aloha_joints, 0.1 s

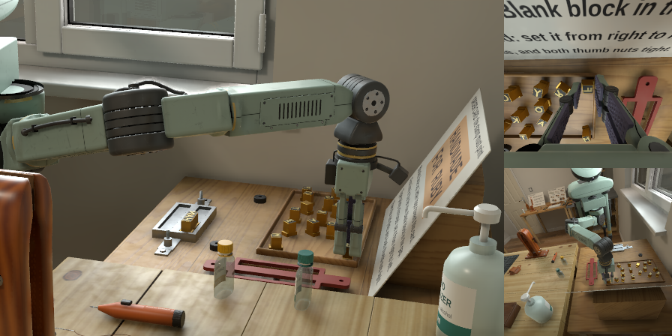R joints 47 109 -94 75 -70 91 41, 819 -94 39, 0 0 -100, -24 -97 0, 24. Torso joints 575. Base. Camera 635 -1395 585, 1 95 -31, 100 0 4
[0.826, 1.902, -1.649, 1.307, -1.230, 1.586, 0.711, 0.20, 0.575, 0.000, 0.000, 0.000]

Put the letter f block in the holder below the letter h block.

[0.826, 1.902, -1.648, 1.306, -1.230, 1.586, 0.711, 0.13, 0.575, 0.000, 0.000, 0.000]
